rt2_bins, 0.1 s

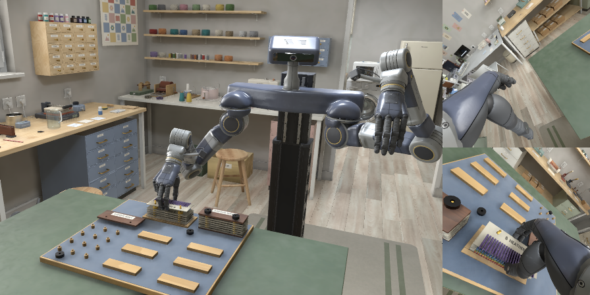R 416 -326 902, 0 0 -100, 100 -1 0, 54, tips 15 12 124, 23 81 125, 7 81 125, -10 42 57, -22 41 52. L 443 323 1212, 0 0 -100, -100 0 0, 96, tips 15 12 123, 21 -106 124, 4 -106 125, -13 -107 122, -28 -104 102. Base. Camera 1509 271 1482, -90 -34 -29, -36 93 3

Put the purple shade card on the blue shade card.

0 128 128 125 128 128 128 150 128 127 128 128 129 128 128 128 128 128 128 128 128 128 128 128 128 128 128 128 128 0 128 128 128 128 128 128 128 128 128 128 128 128 128 128 128 128 128 128
